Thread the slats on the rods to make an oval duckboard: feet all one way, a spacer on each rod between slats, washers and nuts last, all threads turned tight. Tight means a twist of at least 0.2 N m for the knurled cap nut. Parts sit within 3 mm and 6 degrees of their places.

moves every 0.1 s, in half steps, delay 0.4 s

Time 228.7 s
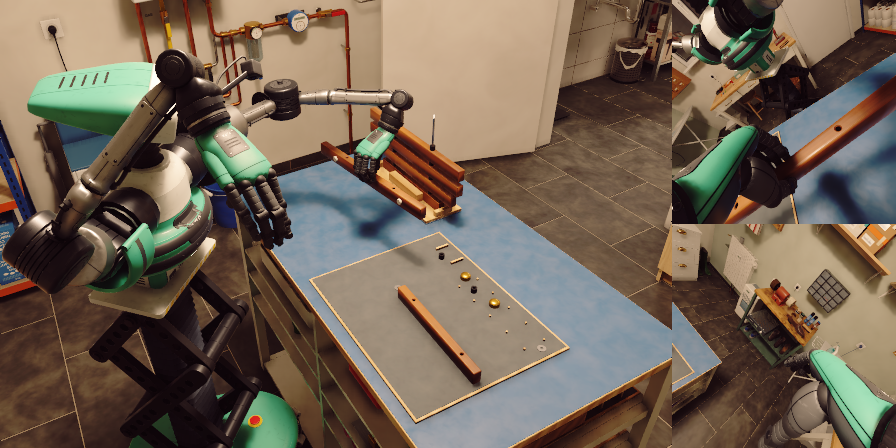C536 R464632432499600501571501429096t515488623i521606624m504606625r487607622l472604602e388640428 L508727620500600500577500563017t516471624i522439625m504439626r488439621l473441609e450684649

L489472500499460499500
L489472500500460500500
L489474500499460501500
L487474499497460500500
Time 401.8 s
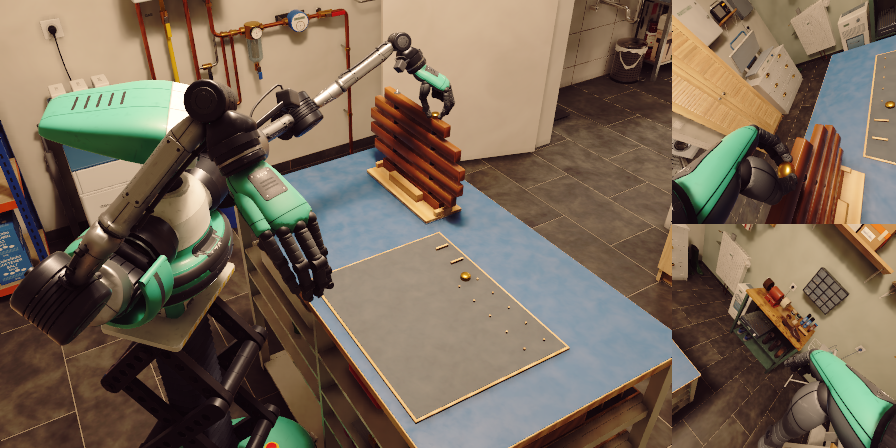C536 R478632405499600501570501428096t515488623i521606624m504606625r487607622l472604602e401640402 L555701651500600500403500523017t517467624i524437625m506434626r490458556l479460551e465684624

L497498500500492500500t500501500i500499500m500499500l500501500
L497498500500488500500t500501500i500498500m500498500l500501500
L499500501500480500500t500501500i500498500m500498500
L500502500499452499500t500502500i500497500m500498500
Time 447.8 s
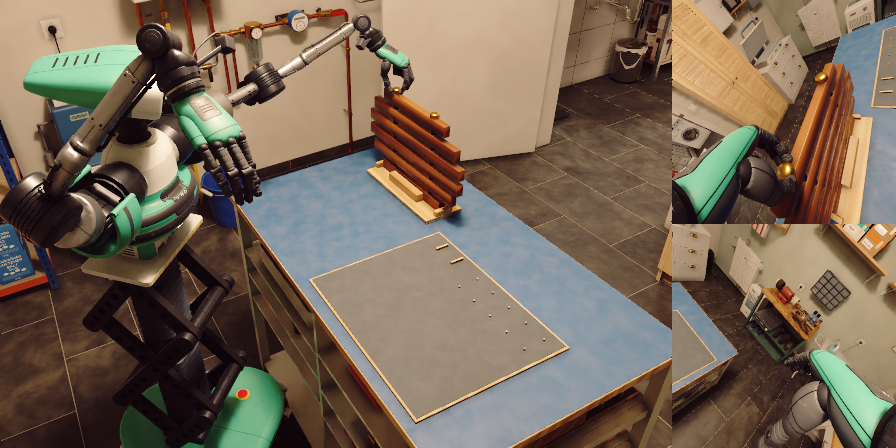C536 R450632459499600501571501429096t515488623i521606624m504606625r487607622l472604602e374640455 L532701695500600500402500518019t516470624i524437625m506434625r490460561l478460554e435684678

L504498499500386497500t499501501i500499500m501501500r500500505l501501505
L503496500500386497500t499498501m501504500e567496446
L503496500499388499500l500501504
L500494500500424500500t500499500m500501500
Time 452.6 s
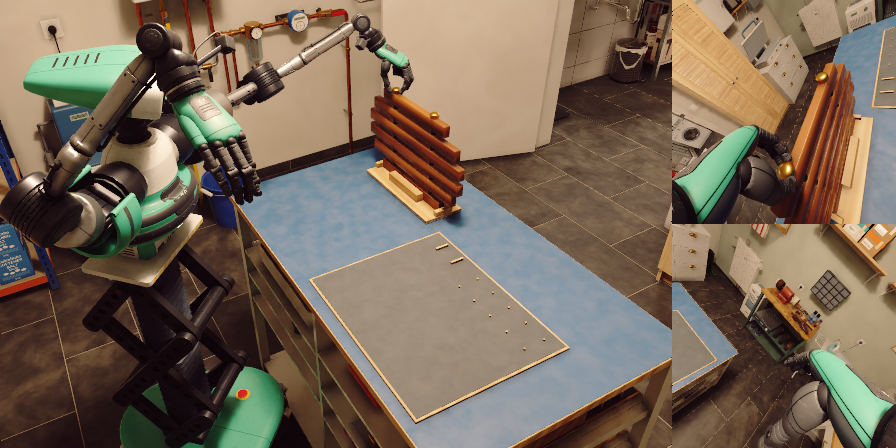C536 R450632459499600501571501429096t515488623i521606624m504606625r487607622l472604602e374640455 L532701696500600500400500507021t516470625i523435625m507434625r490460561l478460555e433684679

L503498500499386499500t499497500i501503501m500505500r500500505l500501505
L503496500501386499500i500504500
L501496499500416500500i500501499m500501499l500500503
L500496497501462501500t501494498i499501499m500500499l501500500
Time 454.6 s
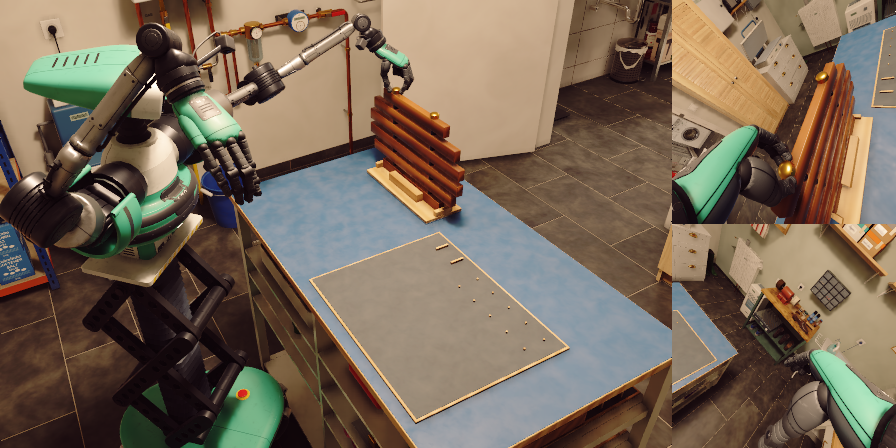C536 R450632459499600501571501429096t515488623i521606624m504606625r487607622l472604602e374640455 L532701696499600500400499509022t515471624i524435625m506434625r490460560l479460554e433684679

L503496500499386499500t500497500i500504500m500504500r500500506l500501505
L503496500499386499500
L500496500500410500500i500504500m500504500
Lt501497499i499500500m500500499r500500501
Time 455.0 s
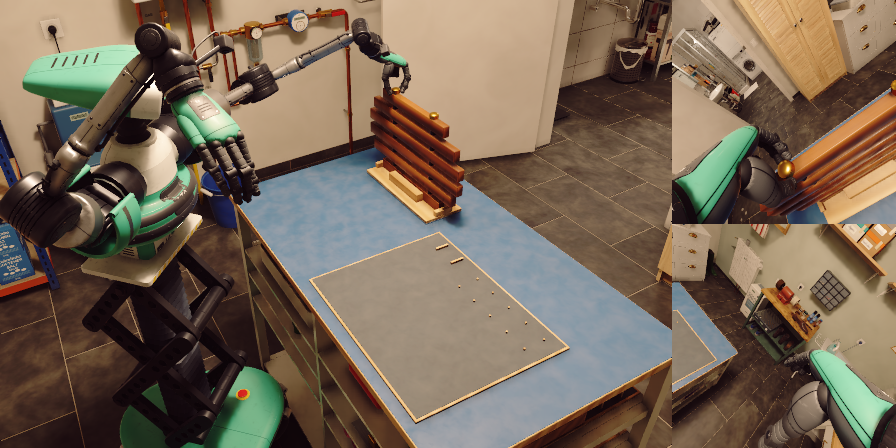C536 R450632459499600501571501429096t515488623i521606624m504606625r487607622l472604602e374640455 L531701696500600500423500436024t515472624i524433625m506432625r490460560l479460555e435685677

L497498500501514501500t502493498i499501499m500502499r500499498l500499498
L497500500501568501500t502490497i499503498m500503498r500500497l501500497e448508553
L497502500500600503500t501492498m500504499l501499497
L496502499500612503500t500492498i500506499m500505499r500500497l501499497
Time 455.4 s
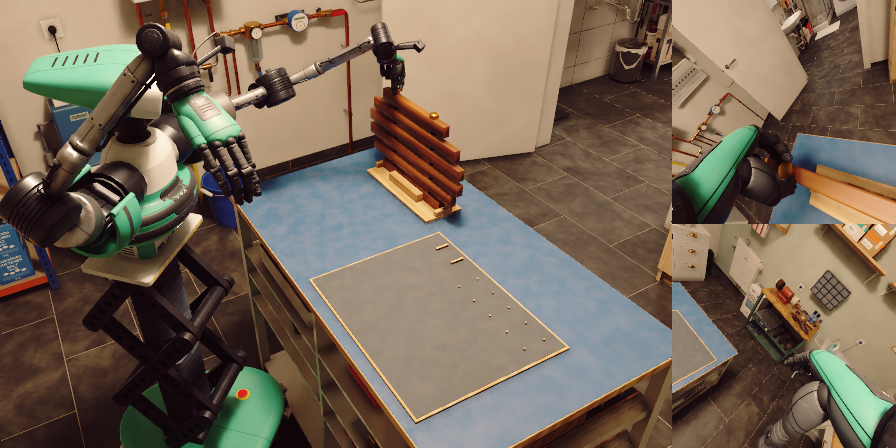C536 R450632459499600501571501429096t515488623i521606624m504606625r487607622l472604602e374640455 L532701695501600500482500402021t514471625i524436625m506435625r490460566l479461559e447684666

L499500499500614503500m500504499r500500497
L500500500500616500500l500500498
L501500501500614500500r499500497l500500498
L501500501500610500500
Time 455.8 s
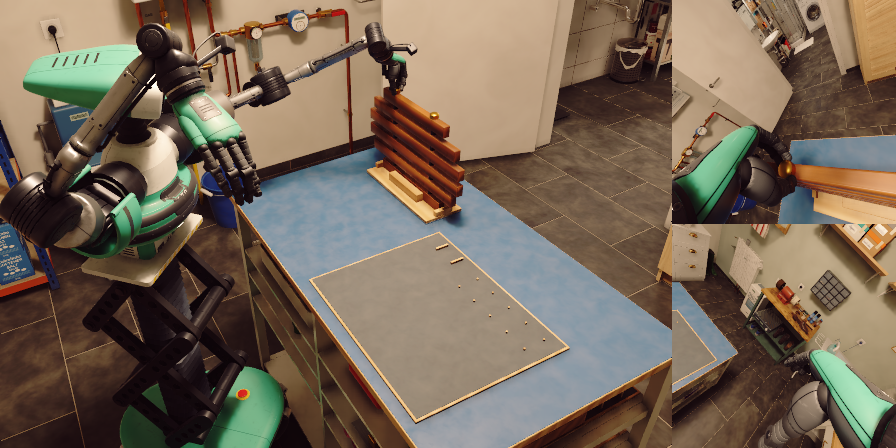C536 R450632459499600501571501429096t515488623i521606624m504606625r487607622l472604602e374640455 L532701696499600500438500422019t516469624i523435625m506435625r491460563l479461556e436685677

L501498501500590500500t499492498i499504499r500499497l500499498
L501500499499550499500
L501500499
Li499503499r499499498l500499499
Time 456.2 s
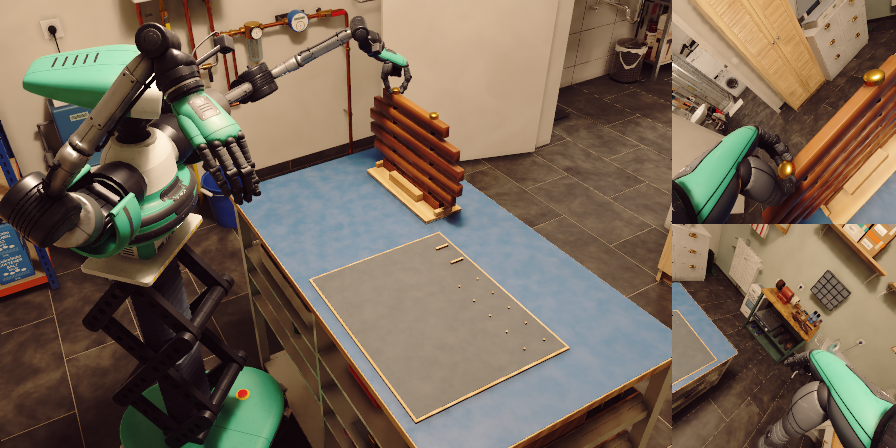C536 R450632459499600501571501429096t515488623i521606624m504606625r487607622l472604602e374640455 L531701696499600501400499491018t516469624i524436625m506435625r490460560l479460554e433684679

hold
L500500500500498500500t500495499i500502500m500502500r500499500
L500500500500496500500t500499500i500501500m500501500r501501501l500501501
L501500499500476500500t500501500i500499500m500499500
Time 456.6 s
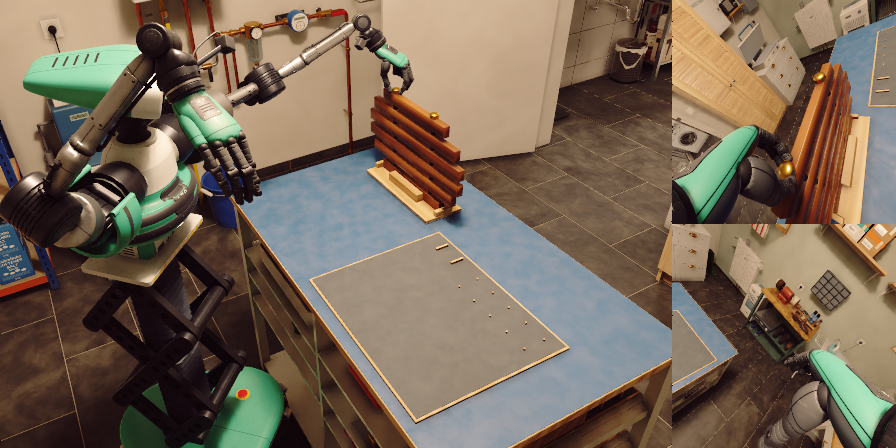C536 R450632459499600501571501429096t515488623i521606624m504606625r487607622l472604602e374640455 L532701696500600500403500523019t515469624i524436625m506435625r490459557l479459552e437684676

L501502499500436500500t500501500i500498500m500498500e462500527
L500502497499402499500t500502500i500497500m500497500
L497500497499390499500
L501500499499388499500
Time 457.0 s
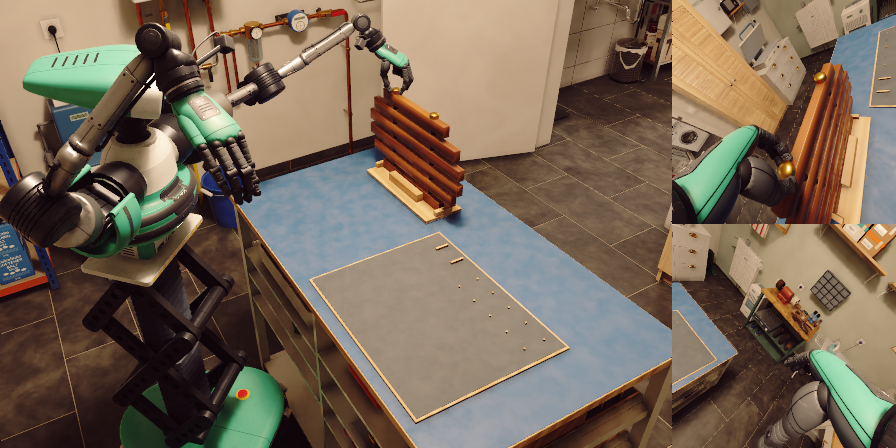C536 R450632459499600501571501429096t515488623i521606624m504606625r487607622l472604602e374640455 L531701696500600500402500520020t515470624i524436625m506435625r491459557l478459552e436684677

L504498499499386499500t500501500r500500501
L504498501500386497500t500496500i500505500r499500509l501502507
L503496500501386499500t500495499i500502500m500501500r499500508
L500496500500406500500t500498500
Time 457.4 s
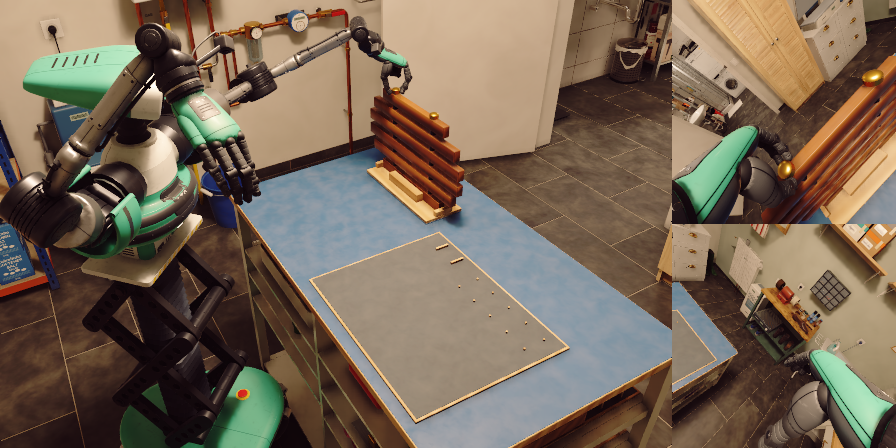C536 R450632459499600501571501429096t515488623i521606624m504606625r487607622l472604602e374640455 L531701696500600500411500454025t515472624i524433625m506432625r491459558l478459552e432684679

Lt500501500i500501500m500504500
L497500500501508501500t500501500i500501500m500504500
L497502500500562503500m500504500e451508547
L497502500500598503500t501495499i499502499m500501499
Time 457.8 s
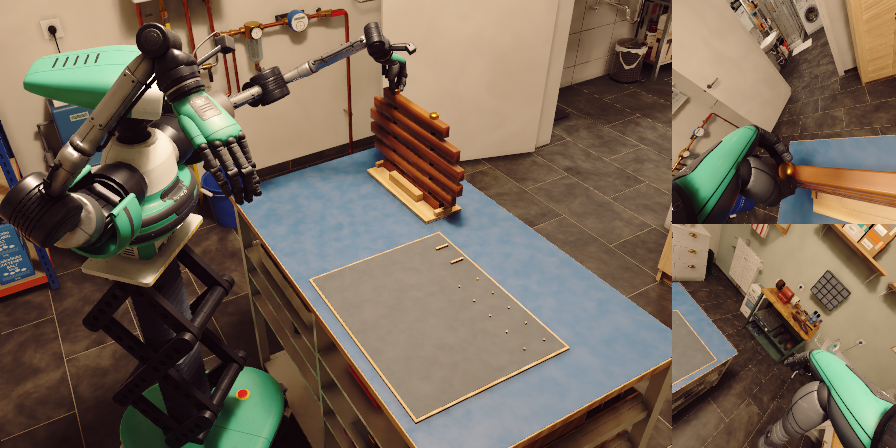C536 R450632459499600501571501429096t515488623i521606624m504606625r487607622l472604602e374640455 L532701696501600500471500404022t515470624i524435625m506432625r490460565l479461559e446684668

L496502499500612503500t501492498i499504499m500502499r500500497l500499498
L497500497501614501500t501491498l501500497
L499500499500614500500t499492498i499504499m500503499r500500497l501500497
L501500501499614501500i499505499r500500497l501499497
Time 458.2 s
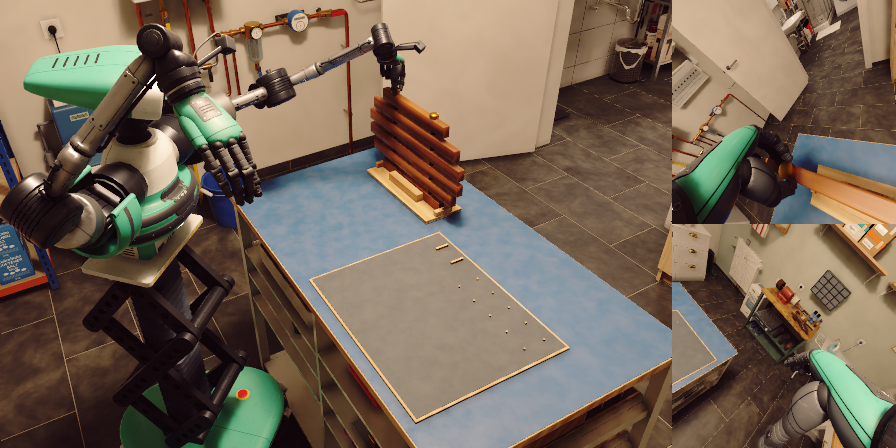C536 R450632459499600501571501429096t515488623i521606624m504606625r487607622l472604602e374640455 L532701696500600500456500410021t515471624i524435625m506435625r490459566l479461559e440685674

L503498503499610501500t499492498m500505498l500500498
L501498501499592499500t499495499i500503499m500503499r500500499
L501498499499550499500t499498499i501502499m500499500r500500501l500501501
L501498496499498499500t499499499i501501499m500497501r500500502
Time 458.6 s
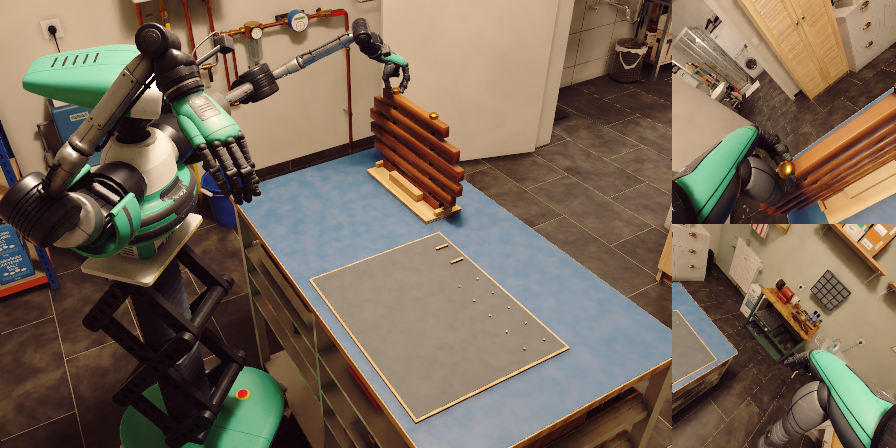C536 R450632459499600501571501429096t515488623i521606624m504606625r487607622l472604602e374640455 L531701696499600501405499470018t516469624i523436625m506435625r490460562l479461556e432684680

L500500494499444499500t498500499i501501499m500496501
L499500493499406499500t499499500i500499500m500496501
L499500496499390499500t500501500m500498500e485496513
L501498499499386499500t500501500
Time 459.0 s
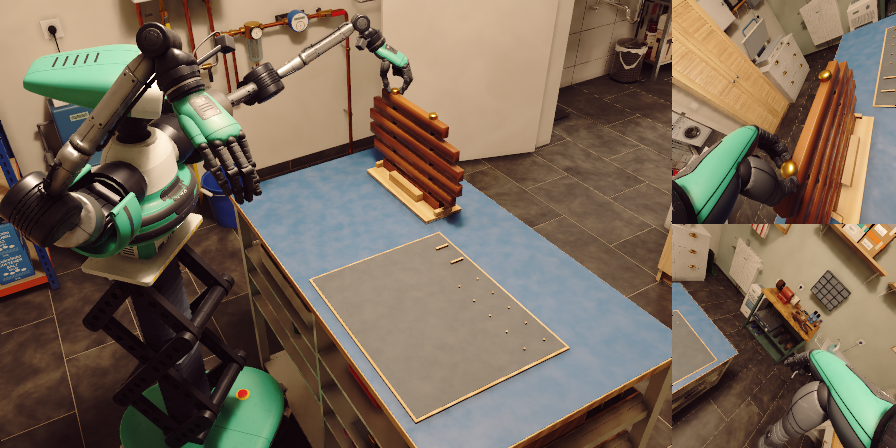C536 R450632459499600501571501429096t515488623i521606624m504606625r487607622l472604602e374640455 L532701696500600500402500520022t517472624i523433626m506436624r490460561l479461555e436684677

L503498500500386497500t500502500r500500501l500500501
L503498500501386499500t500497500i500505500m500504500r500500503l500500504
L503498503500386500500r500500503
L501496499500404500500m500504500
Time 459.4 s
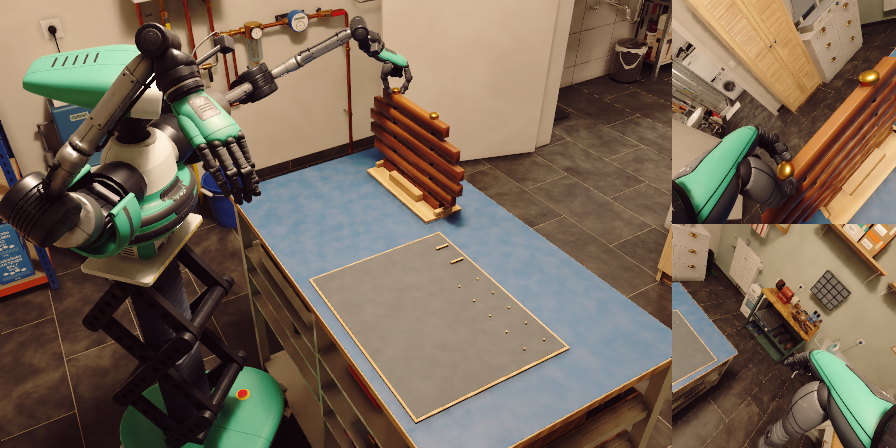C536 R450632459499600501571501429096t515488623i521606624m504606625r487607622l472604602e374640455 L531701695500600500410500456025t516472624i523433626m506432625r490460563l479461556e432684679

L500496497501448501500i500501499m500500499l500499500
L499498499501502501500t500494499i500502499m500502499r500500498l500499498
L496500501501558501500t501492498i500503499m500504498r500500497l501500497
L496502501501594501500m500505498r500500497l501499497e428508567
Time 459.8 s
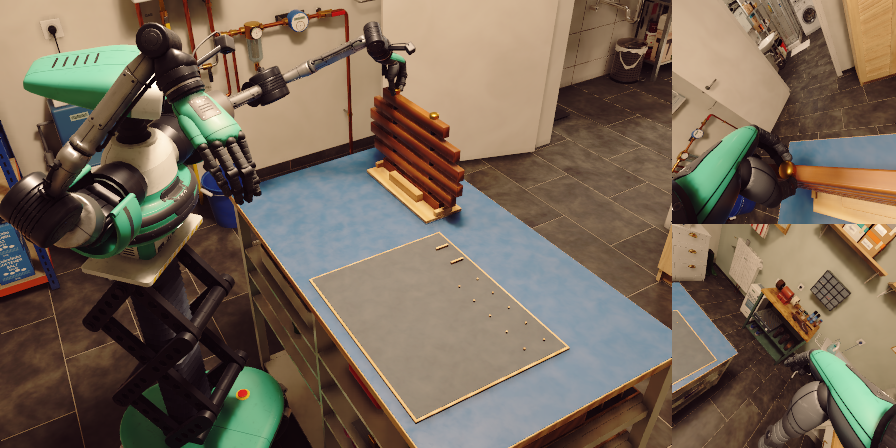C536 R450632459499600501571501429096t515488623i521606624m504606625r487607622l472604602e374640455 L532701696501600499469499405021t515471624i523436626m506435625r490460565l479461559e446684668

L494502500500610503500t500493498i499505499m500506498r500500497
L494502500500614503500t498493498r500500497l501500498
L499502501501616501500m500505499r500500497l500500498
L500502503500614500500r500500497l500500498
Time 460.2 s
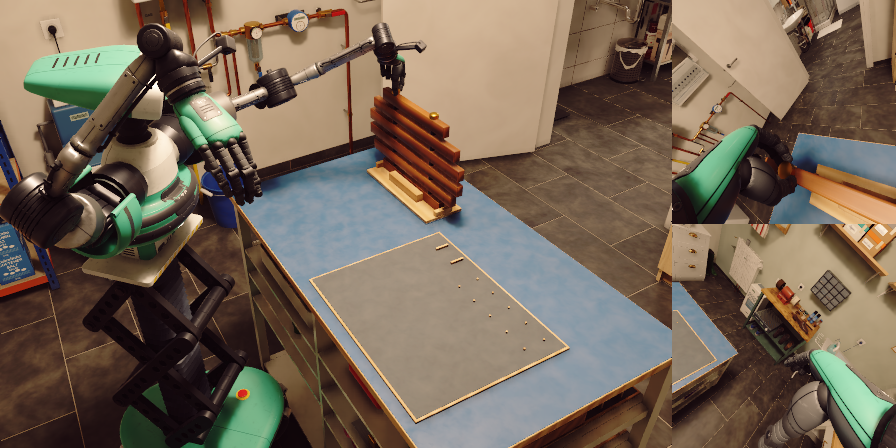C536 R450632459499600501571501429096t515488623i521606624m504606625r487607622l472604602e374640455 L532701695500600500457500410018t517469624i524437625m506435625r490460563l479461557e440685674

L501500504500610500500l500500498
L501500504500596500500t499495499i500502499m500503499
L500500503500556500500t500499500i500501500m500501500r500500501l500500501
L499500501499504499500t500501500i500499500m500499500
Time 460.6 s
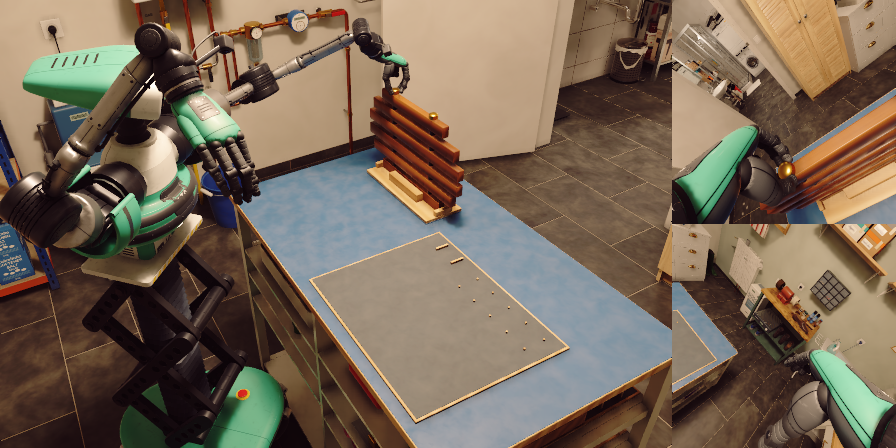C536 R450632459499600501571501429096t515488623i521606624m504606625r487607622l472604602e374640455 L532701695499600501405500468017t517469624i523438625m506436625r490460560l479460555e431684680

L499500501499446499500t500501500i500498500m500498500
L499502499499408499500t500502500i500498500m500498500
L500500497499390499500t500502500i500498500m500498500
L501500499499388499500m500498500e510498493
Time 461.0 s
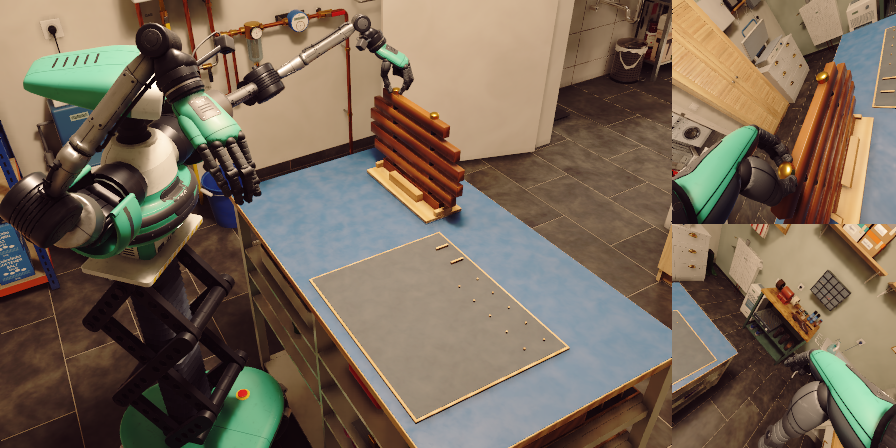C536 R450632459499600501571501429096t515488623i521606624m504606625r487607622l472604602e374640455 L532701695500600500402500521018t517470624i524437625m506435625r490460559l479460554e436684677

L504498499499386499500i499499500m500499500
L503496500499386499500t498497500i499500500m500504500r500500506l500501505
L501498499499386499500i501500500
L501496499501400499500i501500500m500505500
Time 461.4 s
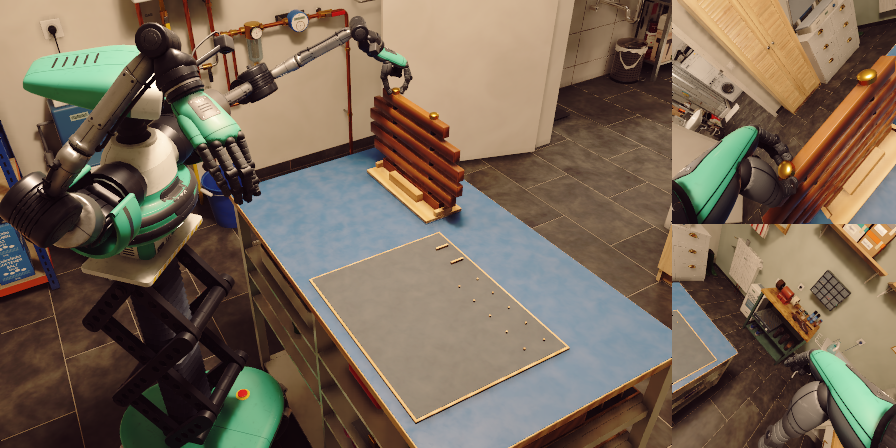C536 R450632459499600501571501429096t515488623i521606624m504606625r487607622l472604602e374640455 L531701696500600500409500458024t517472624i524434625m506433625r490460560l478460554e432685679

L501498499501442501500t500497499i500502499m500500499
L499500499500496503500t501493498i499504499m500502498r500499498l501499498
L497502500500554503500t502492498r500500497
L497502500501592501500t501495499i500502500l501499497e431504567
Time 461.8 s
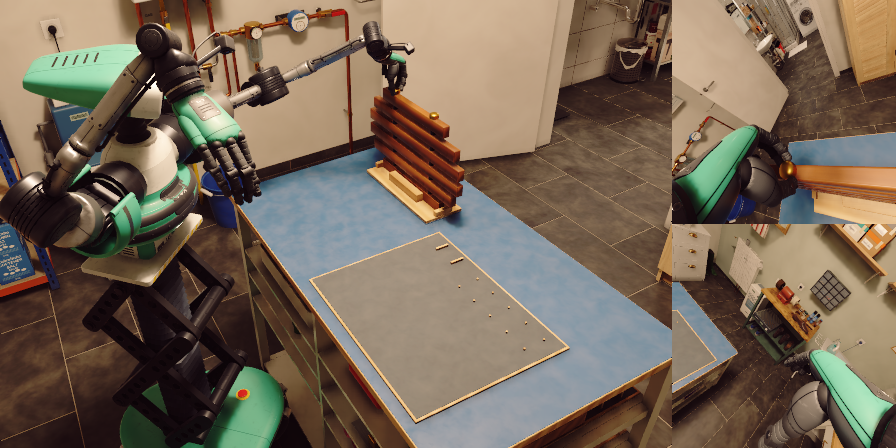C536 R450632459499600501571501429096t515488623i521606624m504606625r487607622l472604602e374640455 L532701696501600499467500405021t515471624i524434625m506435625r490460565l478461559e445684668

L496500499501610501500t500495499i500503500r500500497l500500498
L496502499500614503500t499494498i500504499m500503499r500500497l500500498
L500502500499616501500t499493498i499505499m500504499l500500498
L503502500499614501500r500500497l500499498
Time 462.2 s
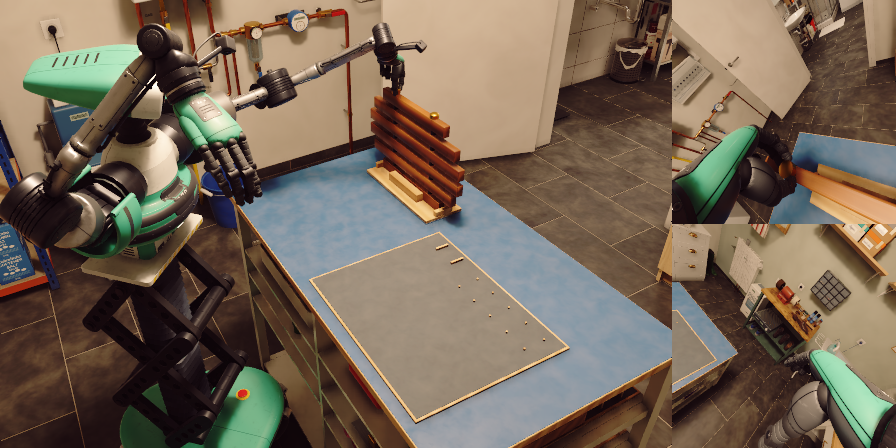C536 R450632458499600501571501429096t515488623i521606624m504606625r487607622l472604602e374640455 L532701695500600500459500409019t516469624i523435625m506435624r490460564l479460557e440685673

L501500501500612500500l500499498
L501498501500600500500r500499497l500499498
L501500501499562499500t500492498l500499498
hold
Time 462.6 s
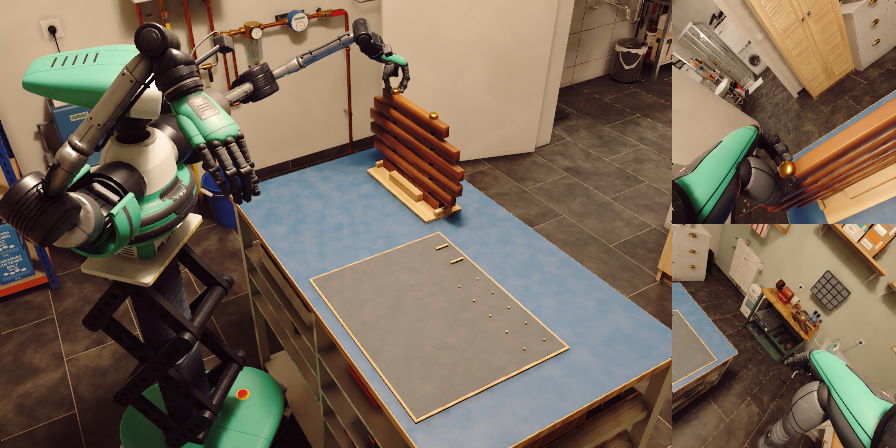C536 R450632459499600501571501429096t515488623i521606624m504606625r487607622l472604602e374640455 L531701696499600501406499466019t516469624i524436625m506435624r491460561l479460555e431684680

Lt499494498i500502499m500502499r499499499l500499498
Lt499495499m500501500l500500499
Lr499499500
Lt500497500i500502500l500500501
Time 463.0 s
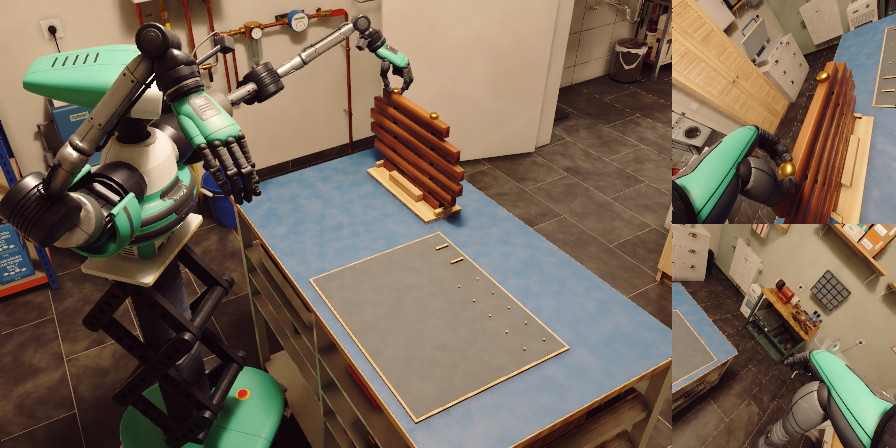C536 R450632459499600501571501429096t515488623i521606624m504606625r487607622l472604602e374640455 L532701696500600500403500522019t516469624i523436625m506436625r491459557l478458552e436683677

L501500499500498500500t500499500i500501500m500501500
L501500499500486500500t500501500i500499500m500500499r501500500l500499500
L501500499500448500500i500498500m500499500l500500499
L500500497499410499500t500501500i500497500m500498500
